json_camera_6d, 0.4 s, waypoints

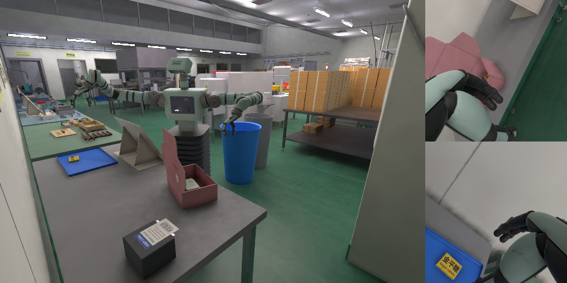R -814 -225 1301, -1 96 30, -83 16 -53, 71, tips 13 -2 104, 18 81 105, 4 81 105. L 101 -44 1245, 10 98 16, 88 -16 45, 34, tips 13 -16 104, 18 -63 105, 3 -62 105. Base. Camera 545, -1 -95 -31
{"right": {"position": [-0.814, -0.225, 1.301], "rotation": [0.555, 0.250, -0.794, -0.832, 0.159, -0.531], "gripper": 0.071, "thumb": [0.013, -0.002, 0.104], "index": [0.018, 0.081, 0.105], "middle": [0.004, 0.081, 0.105]}, "left": {"position": [0.101, -0.044, 1.245], "rotation": [-0.464, -0.096, 0.880, 0.880, -0.157, 0.447], "gripper": 0.034, "thumb": [0.013, -0.016, 0.104], "index": [0.018, -0.063, 0.105], "middle": [0.003, -0.062, 0.105]}, "base": [0.000, 0.000, 0.000]}

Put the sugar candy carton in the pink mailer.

{"right": {"position": [-0.813, -0.226, 1.300], "rotation": [0.554, 0.252, -0.793, -0.832, 0.157, -0.532], "gripper": 0.071, "thumb": [0.013, -0.002, 0.105], "index": [0.018, 0.081, 0.105], "middle": [0.004, 0.081, 0.105]}, "left": {"position": [0.102, -0.043, 1.245], "rotation": [-0.465, -0.099, 0.880, 0.880, -0.156, 0.448], "gripper": 0.034, "thumb": [0.013, -0.016, 0.104], "index": [0.018, -0.062, 0.105], "middle": [0.003, -0.062, 0.105]}, "base": [-0.011, -0.041, -0.007]}
